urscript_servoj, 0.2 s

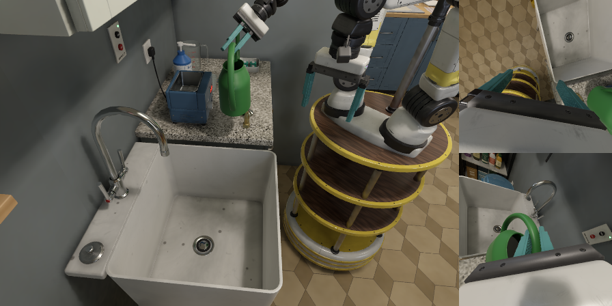R joints 60 -12 28 117 58 32 50, 579 -346 702, 83 2 -56, 46 -58 67, 20. L joints -25 17 -6 81 -7 85 35, 553 34 659, 0 0 -100, 26 -97 0, 110. Camera 1134 331 1044, -47 -57 -67, -77 64 1
servoj([1.0506, -0.2061, 0.4837, 2.0378, 1.0045, 0.5529, 0.8779]) # right
rq_move(210) # right
servoj([-0.4418, 0.2962, -0.1025, 1.4194, -0.1237, 1.4769, 0.6179]) # left
rq_move(0) # left

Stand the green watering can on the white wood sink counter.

servoj([1.1125, -0.2609, 0.3938, 2.0635, 1.0537, 0.6428, 0.7789]) # right
rq_move(255) # right
servoj([-0.4420, 0.2956, -0.1024, 1.4204, -0.1242, 1.4756, 0.6182]) # left
